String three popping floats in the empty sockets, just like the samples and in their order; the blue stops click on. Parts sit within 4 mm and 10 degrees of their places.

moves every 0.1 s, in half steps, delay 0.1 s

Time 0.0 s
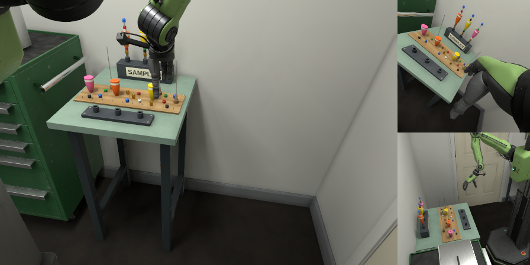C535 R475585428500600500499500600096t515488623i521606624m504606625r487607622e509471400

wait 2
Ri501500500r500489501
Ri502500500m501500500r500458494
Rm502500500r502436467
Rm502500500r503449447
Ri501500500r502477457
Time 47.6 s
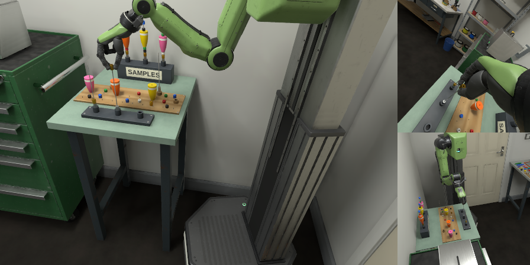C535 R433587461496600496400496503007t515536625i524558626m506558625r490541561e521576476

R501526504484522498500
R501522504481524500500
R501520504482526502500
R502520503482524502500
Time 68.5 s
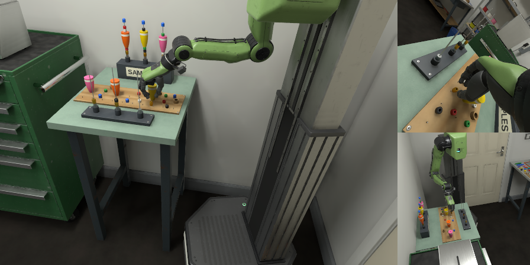C535 R461626483494599515401496489017t515531624i524563625m506563625r490540567e559574496

R497540499500498500500t500504500i500496500m500495500
R500524500t500505500i500495500
R500510500t500505500i500495500m500495500
Rt500504499i499498499m500498499r500500499
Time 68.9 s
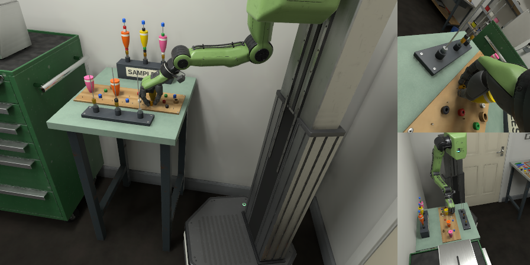C535 R461631483494599515401496488009t515535625i524559626m507559626r490540567e559575494

Rt500504499m500498499r500500497
Rt500505499i499498500m500497499
Ri500497500r500500497
R500498500r500500497
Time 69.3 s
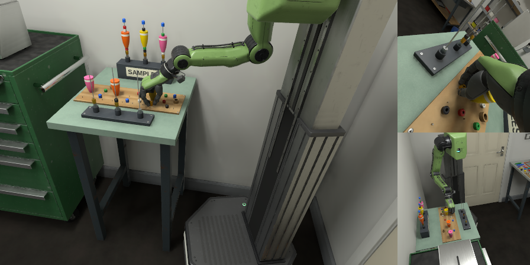C535 R461631483494599515401496488008t515536625i523558626m507558626r490540564e559575494

R498480494500498500500
R495454484
R487430473501496502500
R484414465r500501499
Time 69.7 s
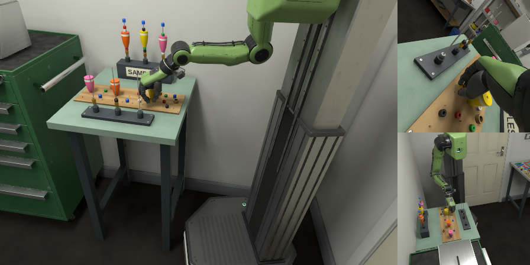C535 R459623480493599515401495487007t515535625i524558626m507558626r490540561e558575493

R482408462500494500500i499499499r500501500
R481406460500494500500t501504499
R481408460500492500500m499498499
R482408462500492500500i500498500
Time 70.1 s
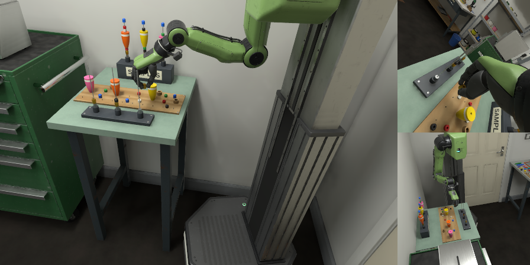C535 R456603472492599515402495482008t515535625i523559625m506558626r490541561e551577487

R485410462499490498500t500505498
R486416464499490498500m500498499
R489430469499490498500
R494446473499492498500i499497499r500500499
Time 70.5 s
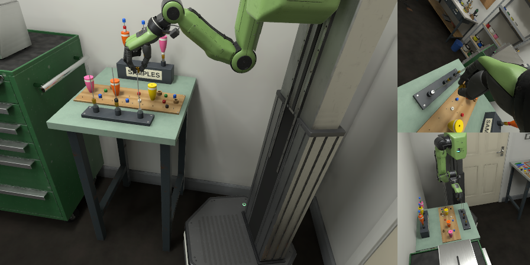C535 R453585465492599515403496476007t515536624i524559626m506558625r490541561e539579478

R499470484
R501490494500498500500
hold
R500500500
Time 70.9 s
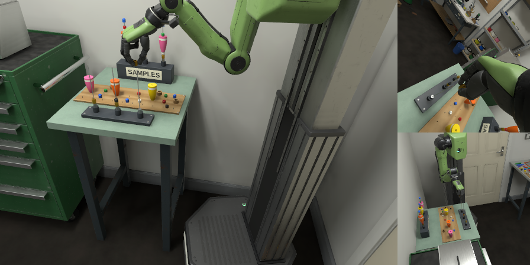C535 R453582463492599514404496473007t515536624i524559626m506558625r490541560e536579475

R501500497
R503502486497498499500
R506502477494498499500
R507504478494498499500
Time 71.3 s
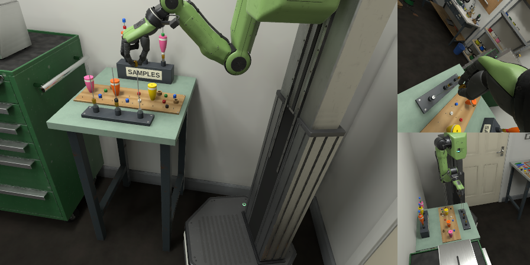C535 R453582460492599512404496472007t515536624i524559626m506558625r490541560e537579473

R506506487496500501500
R503512493497500499500
R501518497
R500526500496506498500
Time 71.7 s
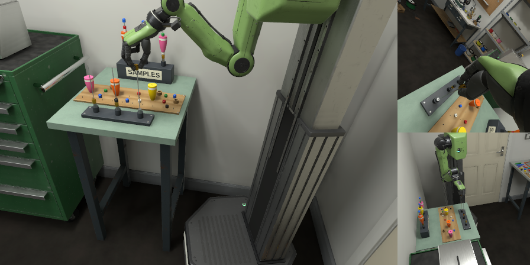C535 R454584458493599510404496472007t515536624i524559626m506558625r490541560e539579471

R498532501492512498500
R499528503488518496500
R499520503485524496500
R499514503482526498500
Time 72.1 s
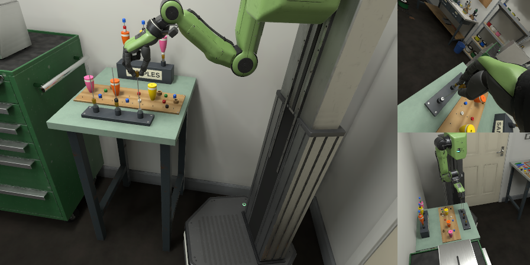C535 R454590459496600504402496482007t515536624i524559626m506558625r490541560e542579472

R499514503482526498500t499503500i500497499
R499514503482526498500
R499512503482526498500
R502512503482526498500t501505499m500499500
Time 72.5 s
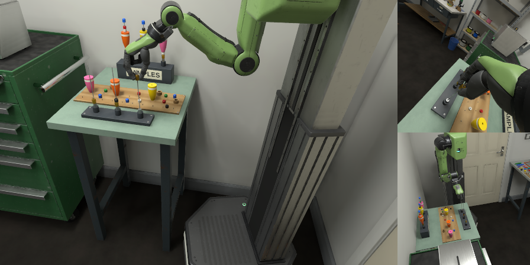C535 R454593459497599489400498505007t514535625i524558625m506557625r490541560e544579475

R502514503481526500500
R501516504481526503500t501503499r500500501
R501516504481526503500i499499500
R502518503482522502500t501502499m500499500r500500502
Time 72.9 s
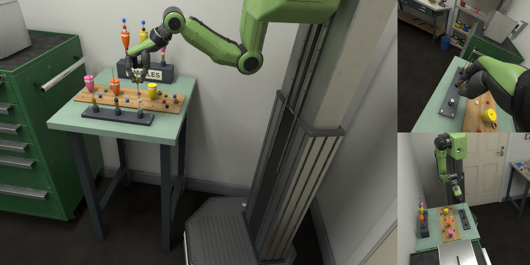C535 R454596459493597476403499524007t514536625i524558626m506558626r490541561e548579478

R501524502485518503500
R501544502489512502500t500502499i500498499
R501566502t500503499i500497499m500499499
R501580502t500504499
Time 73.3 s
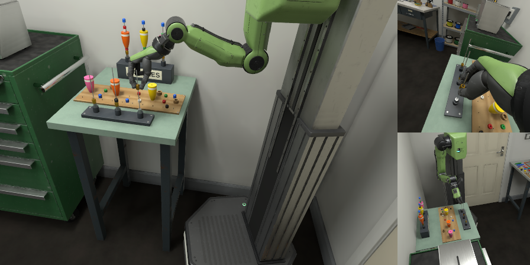C535 R454605459489595469406500533007t515535624i524558626m506558626r490541562e553578479

R500584500r500500499
R500570500
R500548500i499498499
R500526500500500500500t500501500i500499500m500499500
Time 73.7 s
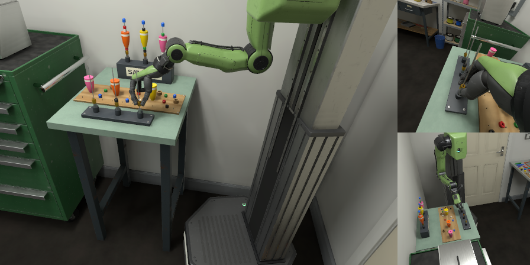C535 R454619459490595469405500533007t514536624i524558626m506558625r490541562e556578479

R500510500t500499500i500501500m500501500r500500501
R500502500t500498500i500502500m500502500
Rt500496500i500504500m500504500
Rt500495500i500505500m500505500
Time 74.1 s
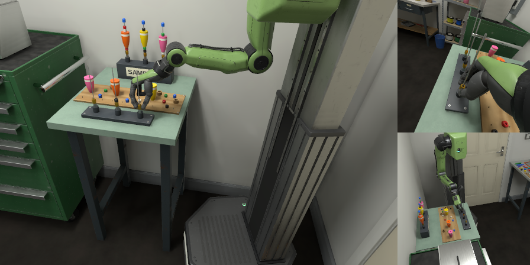C535 R454621459490594469405500533011t514533624i524560626m506560625r490541562e556578479

Ri500505500r500499502
Rt501498500i500503500r500499503
R502498506i500501500
R505488530502506499500
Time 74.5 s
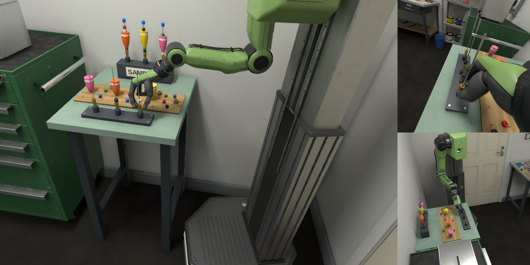C535 R454621459489595469406500533019t515530624i524565626m506564625r490540565e556578479

R513478556504512495500t500501500i500498500m500499500r500500501
R520470578507518493500
R524466590509520492500
R523468597512522490500
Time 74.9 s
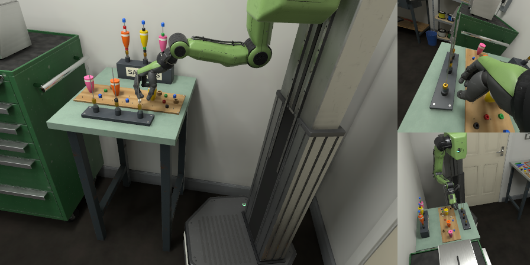C535 R458615474490596474410503543017t515531624i524563626m506563625r490540566e557575493

R522474598514524488500
R518484600515522490500
R516498597516518495500
R511516586514510496500
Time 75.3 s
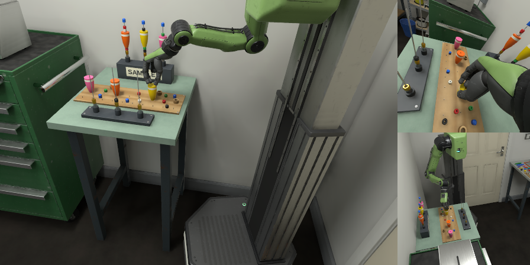C535 R462612493494599484417503556017t515531624i524563626m506563625r490540566e556570508

R505532569511504498500
R496544548507498500500
R489542531
R491526515
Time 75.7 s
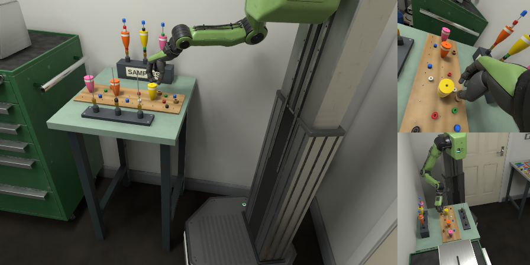C535 R462620507494599491418500558017t515531624i524563626m506563625r490540566e556565518

hold
hold
hold
hold
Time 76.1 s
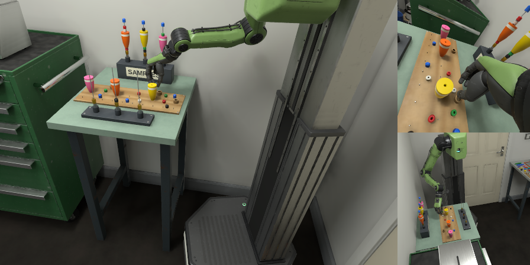C535 R461621507494599491418500558017t515531624i524563626m506563625r490540566e556565518

R494522494500492500500
R488544489500486500500
R491550489500488500500
R496540493500490500500t500504500i500495500m500496500
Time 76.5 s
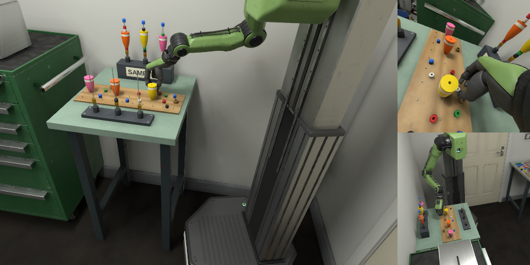C535 R460629506495599491415500552017t515531624i524563626m506563625r490540566e555567514

R499522498t500505500i500494500m500495500
R500508500t500505500m500495500
Rt500504499i499497499m500498499r500500499
R500502500t500505498i499498499r500500497
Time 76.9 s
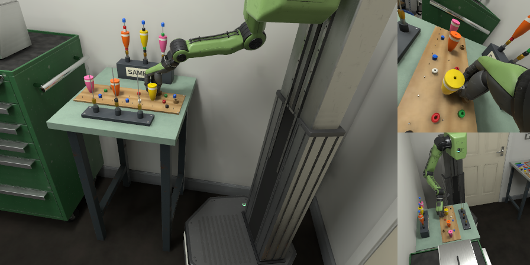C535 R459631506495599491413500550008t515535625i524557626m506558625r490540566e555568512

Rt500505498i499497499m500498499
Rr500500497
R502496499t501504499r500501498
R506476498502502499500r500501498
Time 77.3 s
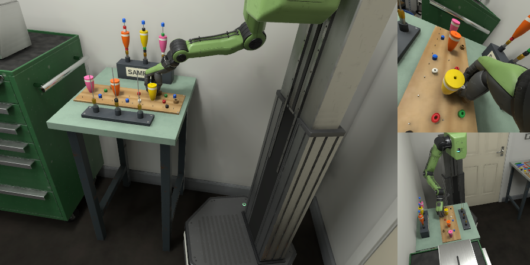C535 R460631506495599491413500550007t515535624i524557626m506558625r490541562e555568512

R509450496502506496500
R517424493503508498500
R521412488503508501500
R514414474
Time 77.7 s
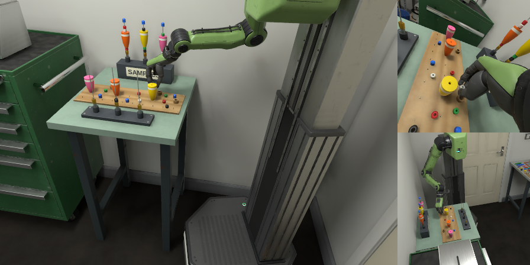C535 R463617504495600493416500554007t515535624i524557626m506558625r490541561e557565518

R501420458498502501500
R491426439496500498500
R485430426495494496500
R481434421496484498500
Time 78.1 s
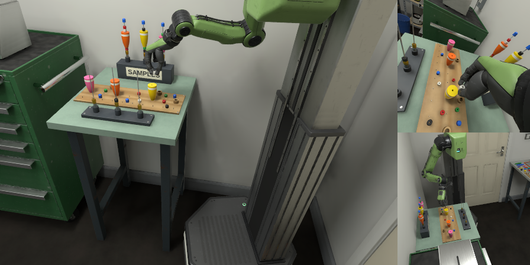C535 R462601493496600491416502554007t515535624i524557626m506558625r490541561e553569512

R480436419497476499500
R479444418499470498500
R478450419499466498500
R476458424499466503500
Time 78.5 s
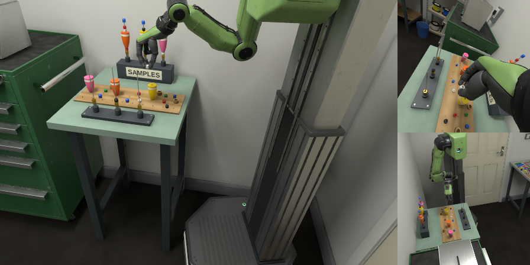C535 R458588476499599489406503535007t515535624i524557626m506558625r490541561e543576494

R479466432501468504500
R485472445499472503500
R489478457501478502500
R493488476501488502500
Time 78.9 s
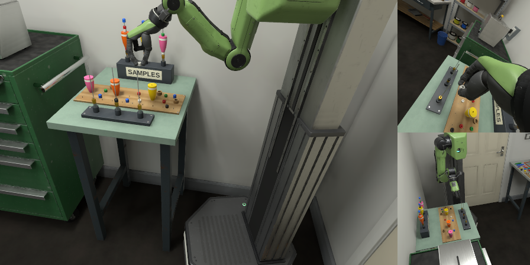C535 R455582464499599490401500515007t515535624i524557626m506558625r490541561e536578481

hold
hold
R500500500500500500500
R499500496500498500500
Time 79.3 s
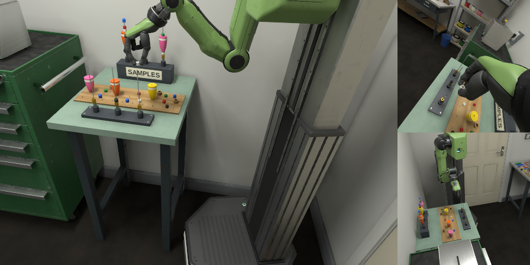C535 R454582463499599490401500513007t515535624i524557626m506558625r490541561e536578480

R499502484501490502500
R500504474504482502500
R499506477504482502500
R500506486502490503500
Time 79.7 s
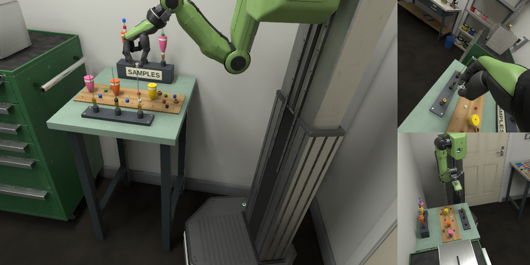C535 R454582459498600492400499503007t515535624i524557626m506558625r490541561e536579475

R501512494501496502500
R499518498
R500528500497504499500
R500534500493510500500
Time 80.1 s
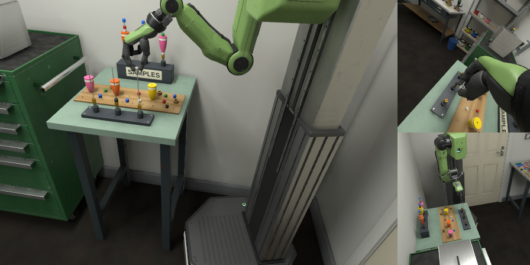C535 R454586459498600491400498502007t515535624i524557626m506558625r490541561e539579475

R501532502488516501500
R501528502486522500500
R502524503482524502500
R502524503482524502500
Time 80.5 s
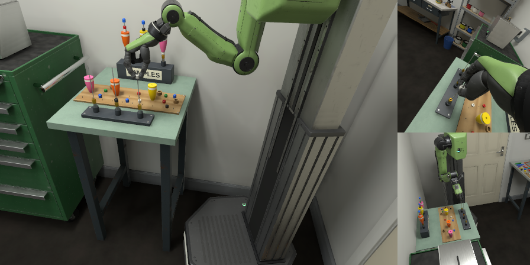C535 R454592459496598481401499517007t515535624i524557626m506558625r490541561e545579477

R502524503482524502500
R502528503483522504500
R499542503488516503500
R501556502492510503500
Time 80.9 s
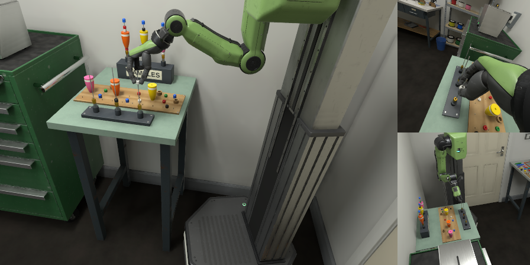C535 R454599459490595471405500532007t515535624i524557626m506558625r490541561e551578479

R500568500
R500574500498500501500
R500564500t500504499m500498499
R501546502t500503499i500498499
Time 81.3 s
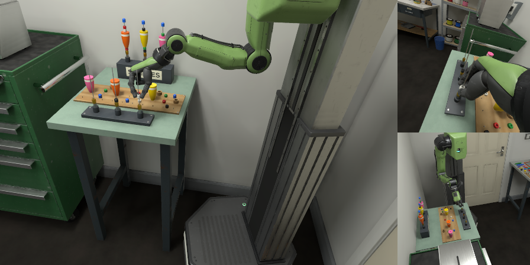C535 R454613459489594469406500533007t515535624i524557626m506558625r490541561e555578479

R500524500t500501500i500499500m500499500
R500510500t500499500i500501500m500501500
Rt500498500i500503500m500503500
Rt500497500i500504500m500504500
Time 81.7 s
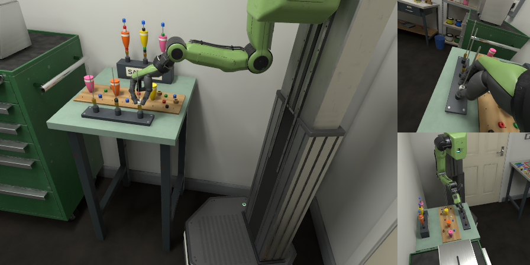C535 R454616459489594469406500533010t515534624i524558626m506559625r490541561e556578479

Rt500496500i500505500m500505500
Ri500505500r500500502
Rr500499503
R499500506502500499500t500496500i500505500m500504500r500499504
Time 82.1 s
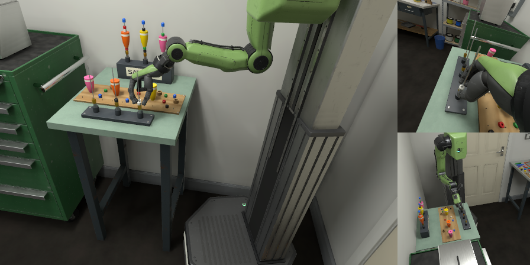C535 R454617459489594469406500533019t515530624i524564625m506564625r490541563e556578479

R493498522504502499500t500488500i500512500m500512500
R483494540506504498500t500487500i500512500m500512500r500500502
R465492552508508497500
R445490558509508496500
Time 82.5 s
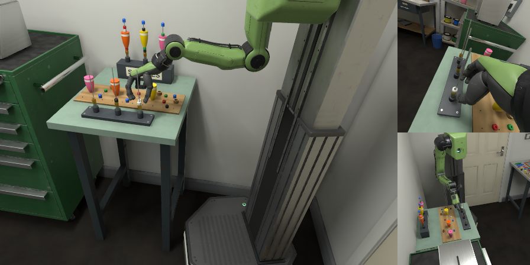C535 R450616466489596473407500536043t515518624i524576626m506576625r490540566e551578485

R425490561511510495500
R412488563511512495500
R407488566511512495500
R407488569511510495500
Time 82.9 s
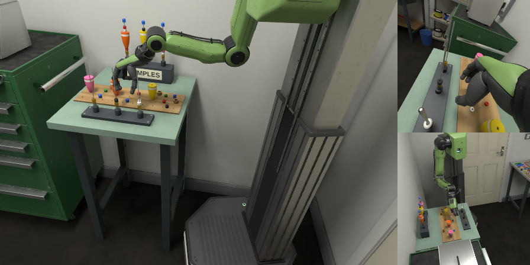C535 R433614479491598482410500543045t514517624i524577625m506576625r490540566e532576491

R407486569511510495500
R408486568511508495500
R413486567509508496500
R418488564508506497500
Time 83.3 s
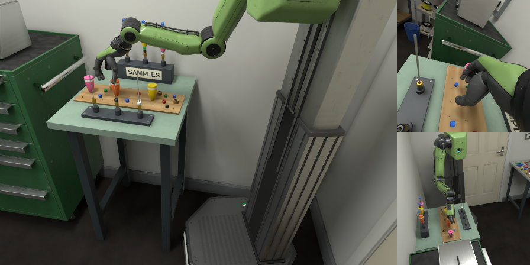C535 R413611493494599489413500549045t514517624i524577625m506577625r490540566e512570494

R426488559508504497500
R436490552505504497500
R447492543503504498500
R458492535
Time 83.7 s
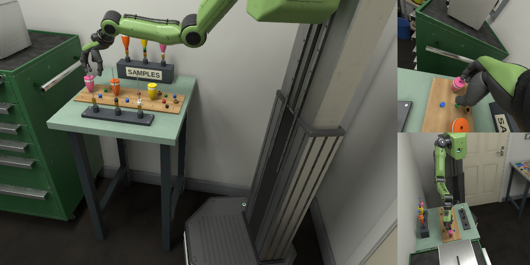C535 R399610504497600493414501551045t514517624i524577625m506577625r490540566e496561494

R478494522
hold
R503500501500500500500
hold
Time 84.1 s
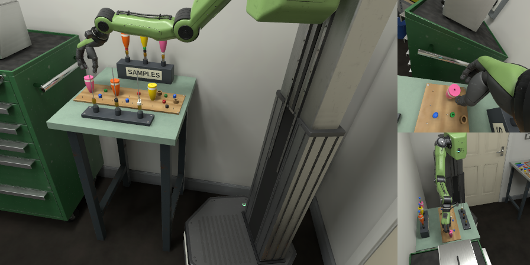C535 R396609506496600494415500552045t514517624i524577625m506577625r490540566e493559495

R499506498
R496526493500496500500
R492544488500492500500
R494548492500492500500
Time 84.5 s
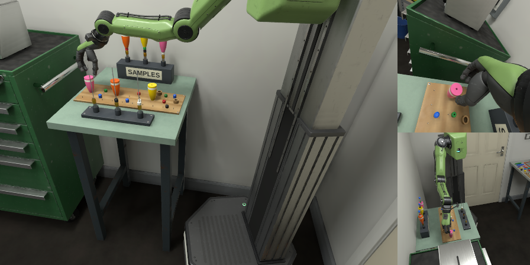C535 R395614505497600494413500549045t514517624i524577625m506577625r490540566e492559493

R495538496t501506500i500495500m500496500
R499520498500498500500m500491500
R500508500i500495500m500496500
Rt500504500i500495500m500496500
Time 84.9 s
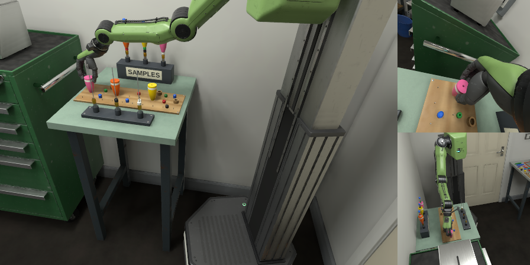C535 R394619505497600494412501547034t515522624i524572625m506570625r490540566e490558492

Ri500495500m500497500
Rt500503500
Ri500498500m501500500
R505494497t500504499m500501500r500500498
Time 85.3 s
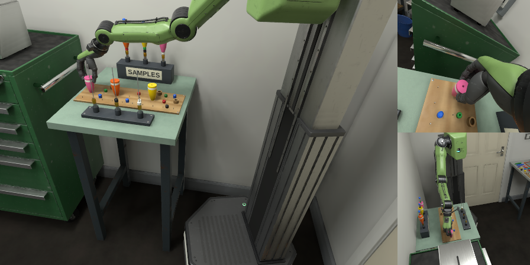C535 R394619505497600494412500547031t515522624i524569626m506569625r490540566e490558492

R517476486501498502500t500506499i499497499m500499500r500500497
R536458474m500497499
R557444460502496499500r500500497
R571436451502494499500
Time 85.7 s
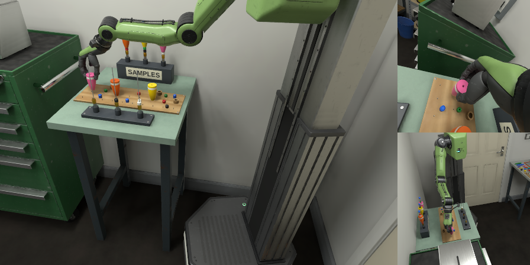C535 R402612500497600495411499546031t515523624i524569626m507569625r490540563e500564493

R576434445502494499500
R578436444499492498500
R578438444499492498500
R578438444499490498500
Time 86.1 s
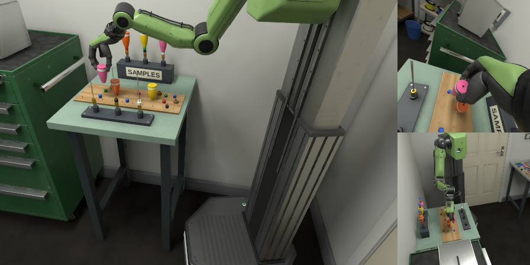C535 R418598489497600495409499541031t515523624i524569625m507569625r490540561e513570494

R578436444499488498500
R578436444499486498500
R578436444499484498500
R578438444499482498500t502505500r500501499
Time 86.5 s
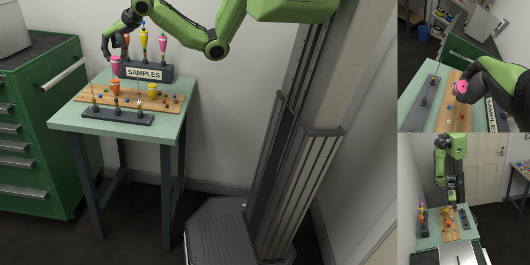C535 R435584478497600494405499532031t515523624i524569625m507569625r490540561e521574491

R576440445499480498500
R574440449499480498500
R562450456499482498500
R547462466499484498500
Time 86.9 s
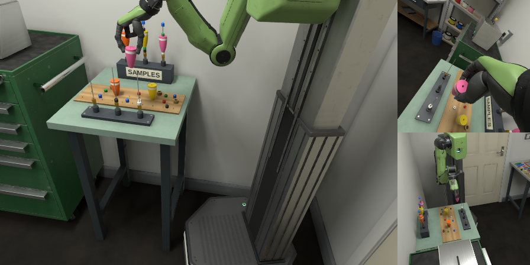C535 R451572469498600493402499519031t516523625i524569625m507569625r490541560e525576484

R523480480
R506492491t499505499m499499500
R499500498
hold
